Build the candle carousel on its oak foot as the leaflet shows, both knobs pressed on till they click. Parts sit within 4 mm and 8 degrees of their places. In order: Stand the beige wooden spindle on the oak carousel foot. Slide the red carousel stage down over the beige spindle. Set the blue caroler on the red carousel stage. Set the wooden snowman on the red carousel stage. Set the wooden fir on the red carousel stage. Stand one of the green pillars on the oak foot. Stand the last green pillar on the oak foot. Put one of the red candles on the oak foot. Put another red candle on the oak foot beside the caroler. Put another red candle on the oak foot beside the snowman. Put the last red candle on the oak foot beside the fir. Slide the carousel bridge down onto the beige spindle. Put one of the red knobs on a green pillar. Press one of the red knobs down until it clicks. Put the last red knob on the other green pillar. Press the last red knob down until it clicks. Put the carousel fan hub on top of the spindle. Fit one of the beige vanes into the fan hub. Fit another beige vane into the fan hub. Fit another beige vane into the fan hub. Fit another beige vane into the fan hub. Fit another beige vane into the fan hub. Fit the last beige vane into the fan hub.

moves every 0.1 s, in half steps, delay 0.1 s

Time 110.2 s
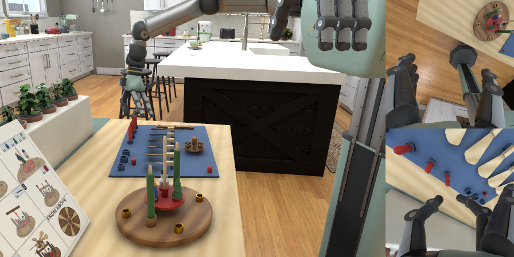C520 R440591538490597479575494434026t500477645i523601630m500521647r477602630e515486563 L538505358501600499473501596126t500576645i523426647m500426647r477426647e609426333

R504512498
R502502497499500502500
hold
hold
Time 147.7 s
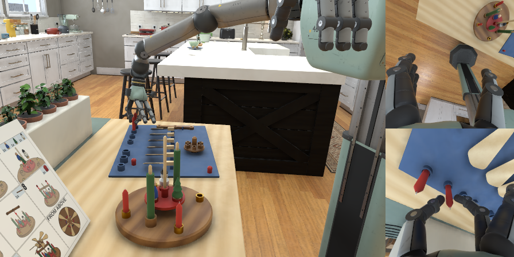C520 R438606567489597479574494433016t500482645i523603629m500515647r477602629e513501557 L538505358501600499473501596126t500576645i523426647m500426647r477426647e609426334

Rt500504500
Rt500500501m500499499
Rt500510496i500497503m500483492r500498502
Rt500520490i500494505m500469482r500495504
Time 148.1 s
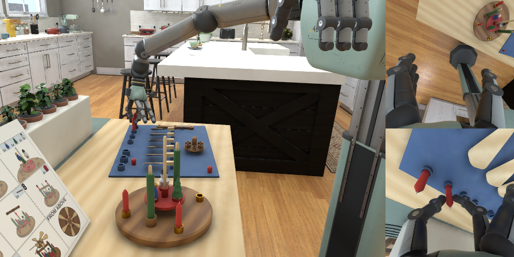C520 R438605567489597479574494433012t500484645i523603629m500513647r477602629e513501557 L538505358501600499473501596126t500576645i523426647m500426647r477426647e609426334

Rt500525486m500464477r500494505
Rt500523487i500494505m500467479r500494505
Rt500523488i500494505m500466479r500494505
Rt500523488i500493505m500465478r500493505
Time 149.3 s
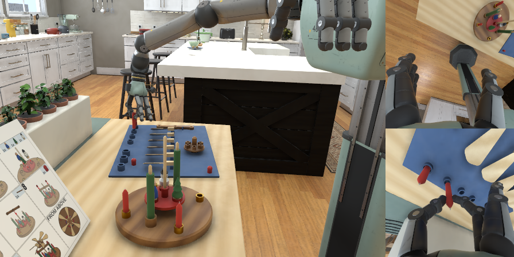C520 R439599566489597479575494434007t500486644i523583644m500511646r477581644e514495561 L538505358501600499473501596126t500576645i523426647m500426647r477426647e609426334

R531462397500470500500
R533478384500464500500
R534488383500464500500e492478491
R536496381500464500500
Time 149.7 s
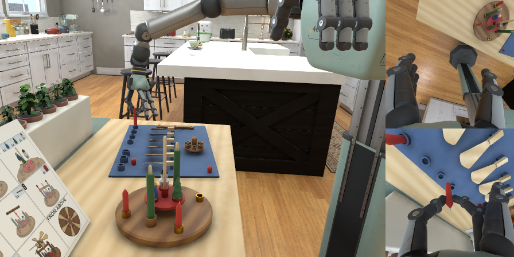C520 R444590546493597478587495452007t500486644i523587641m500511646r477578645e518487566 L538505358501600499473501596126t500576645i523426647m500426647r477426647e609426334

R536496381500464500500t500523488m500465478
R536494384498464499500
R536494384498464499500
R536496384500464500500
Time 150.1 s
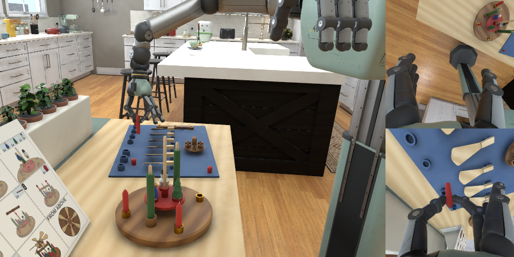C520 R451590524499597477596495474007t500486644i523587641m500511646r477578645e514484562 L538505358501600499473501596126t500576645i523426647m500426647r477426647e609426334

R534496383500464500500e464492445
R536496381498464499500e463488434
R536496384500466497500e463494426
R536496381500464500500
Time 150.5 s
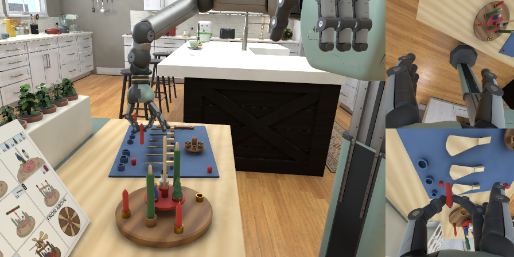C520 R459589495506597478600495504007t500486644i523587641m500511646r477578645e507483551 L538505358501600499473501596126t500576645i523426647m500426647r477426647e609427334

R536496384500464500500
R536496384500464500500
R536496384500464500500
R535500388500466500500
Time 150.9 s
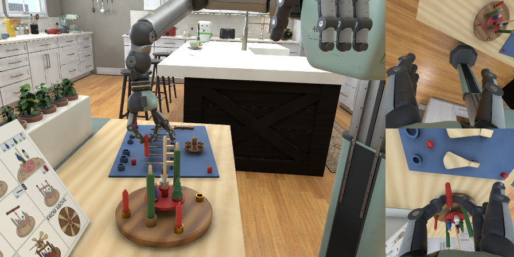C520 R467589469512597481595494531007t500486644i523587641m500511646r477578645e501482533 L538505358501600499473501596126t500576645i523426647m500426647r477426647e609426334

R532504396499470502500
R525516421499476502500
R518524451500484500500
R510522477
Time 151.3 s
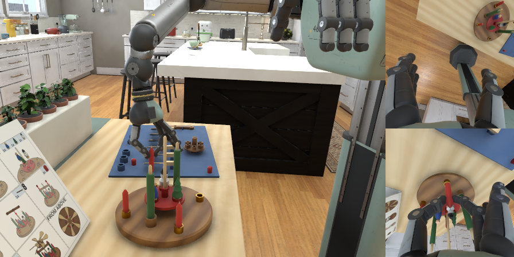C520 R473591447516598485585494552007t500486644i523587641m500511646r477578645e498484514 L538505358501600500473501596126t500576645i523426647m500426647r477426647e609426334

R502512494
hold
hold
hold
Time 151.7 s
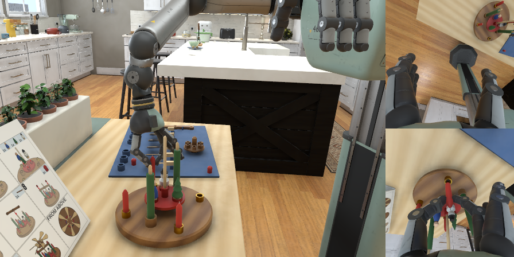C520 R474594444517598485584494554007t500486644i523587641m500511646r477578645e498486510 L538505358501600499473501596126t500576645i523426647m500426647r477426647e609426334

hold
hold
hold
R501500506
hold
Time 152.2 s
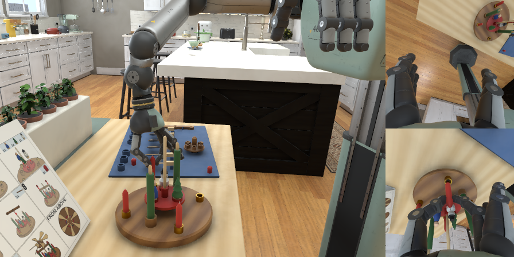C520 R474594444516598485584494554007t500486644i523587641m500511646r477578645e498486510 L538505358501600500473501596126t500576645i523426647m500426647r477426647e609426334

hold
hold
R503504502498498499500
R505510504e499502492
R504510505
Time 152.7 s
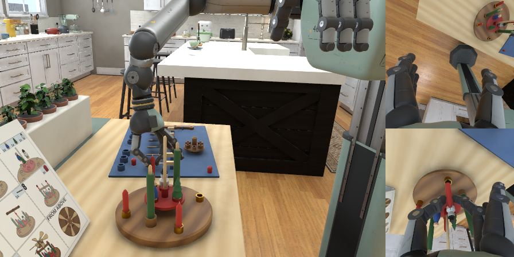C520 R474595445517597485583494555007t500486644i523587641m500511646r477578645e498487510 L538505358501600500473501596126t500576645i523426647m500426647r477426647e609426334

R500504503500500500500
R503502502
hold
hold
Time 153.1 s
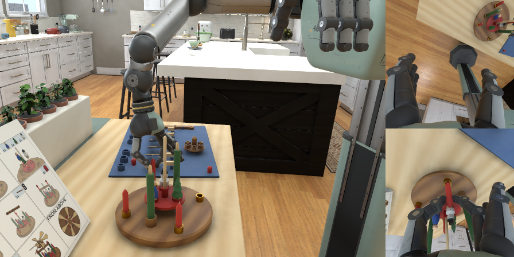C520 R474597445517597485583494555007t500486644i523587641m500511646r477578645e498487509 L538505358501600500473501596126t500576645i523426647m500426647r477426647e609426334

R500498503
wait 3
R503504500
R501508498498500499500
R501510498
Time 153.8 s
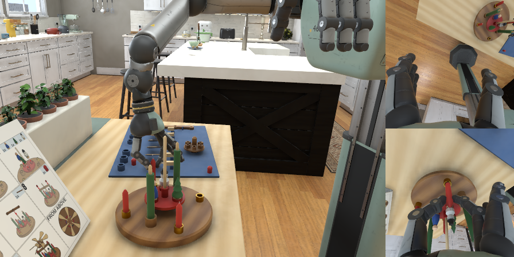C520 R474597445517597485583494555007t500486644i523587641m500511646r477578645e498487509 L538505358501600500473501596126t500576645i523426647m500426647r477426647e609426334

R502510501
hold
hold
R502498501
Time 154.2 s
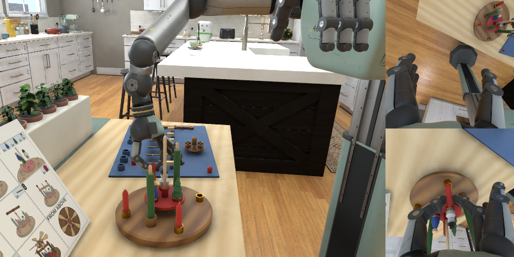C520 R474599444518597484583493555007t500486644i523587641m500511646r477578645e498489508 L538505358501600500473501596126t500576645i523426647m500426647r477426647e609426334

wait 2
R503506502
R503512502502500501500
R502510501
R502506501500500500500t500519491m500473485
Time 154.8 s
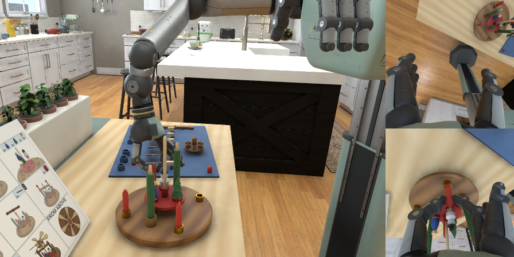C520 R474601444518597485583493555007t500486644i523587641m500511646r477578645e498490508 L538505358501600500473501596126t500576645i523426647m500426647r477426647e609426334

Rt500506497i500501500m500490496
R500500503t500499500m500500501
Rm500501500
Rt500499500
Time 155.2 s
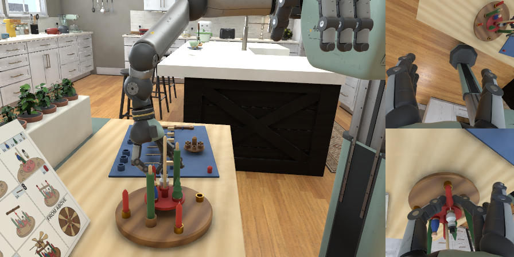C520 R474601444518597485583493555009t500485644i523587641m500512646r477578645e498490507 L539505358501600500473501596126t500576645i523426647m500426647r477426647e609426334

Rm500500499
R503500502t500497500i500501500m500502499r500502499
Rt500496500m500503500
Rm500503500
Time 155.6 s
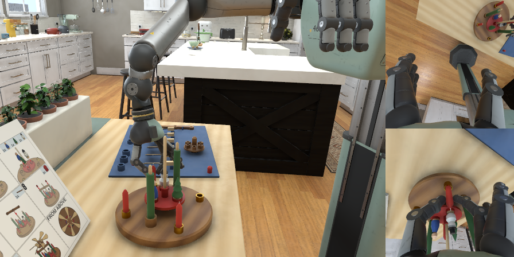C520 R474602444518597485583493555014t500483644i523589640m500514646r477578644e498491507 L538505358501600500473501596126t500576645i523426647m500426647r477426647e609426334

Rt500498500i500504497m500503500r500508496
Ri500509493m500502500r500512493
Rt500500501i500508495r500517490
Ri500512491m500501501
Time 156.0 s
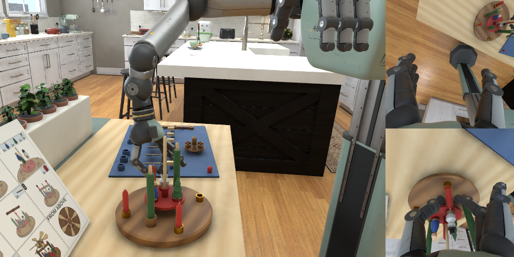C520 R474602444518597485583493555019t500480644i523590639m500517646r477587640e498491508 L538505358501600500473501596126t500576645i523426647m500426647r477426647e609426334

Rr500509494
Rr500507494
R502494501t500498500i500504496m500502500
R502478501t500497500m500503500r500504497
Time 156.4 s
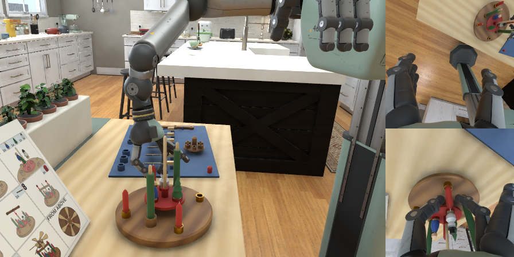C520 R474602444518597485583493555020t500480645i523600631m500518647r477599632e498491508 L538505358501600500473501596126t500576645i523426647m500426647r477426647e609426334

R501460506500502500500t500499500m500501500
R495450524500508500500t500498500m500502500
R491452548500518500500m500501500
R481470581500532500500
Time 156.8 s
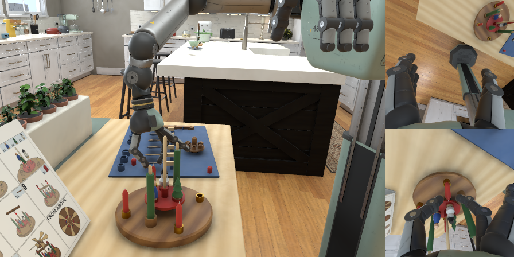C520 R473593447517597484586493551025t500478645i523602629m500520647r477603629e498486511 L538505358501600500473501596126t500576645i523426647m500426647r477426647e609426334

R473490611500544500500
R469498623500548500500
R470502621498548499500
R471502617500548500500e529504587
